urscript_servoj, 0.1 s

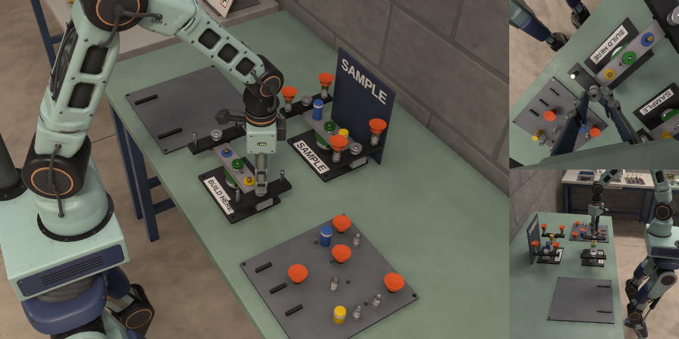R joints 23 20 21 122 -11 40 -150, 426 -33 990, 0 0 -100, 41 91 0, 28. Torso joints 415. Base. Camera 32 -833 1935, 30 63 -72, 90 -43 0
servoj([0.3998, 0.3493, 0.3630, 2.1258, -0.1954, 0.6972, -2.6253])
rq_move(203)
set_torso([0.415])
set_base([0.000, 0.000, 0.0000])

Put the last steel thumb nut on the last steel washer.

servoj([0.3956, 0.3549, 0.3611, 2.1273, -0.1998, 0.6896, -2.6195])
rq_move(221)
